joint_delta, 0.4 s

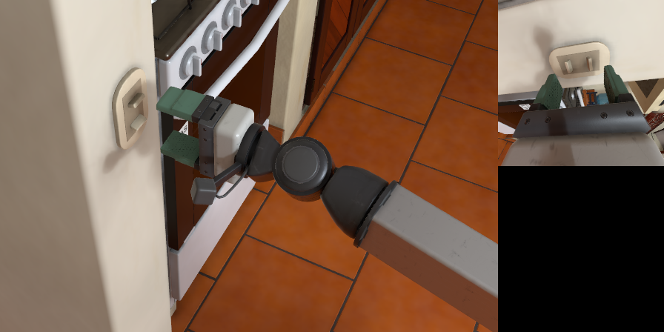R joints 9 96 202 264 56 -12 33, 1112 -150 1015, 100 2 -2, 2 2 100, 70. Camera 763 423 1693, 25 -61 -75, -90 -43 5

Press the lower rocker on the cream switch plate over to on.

R498498500500507517504500
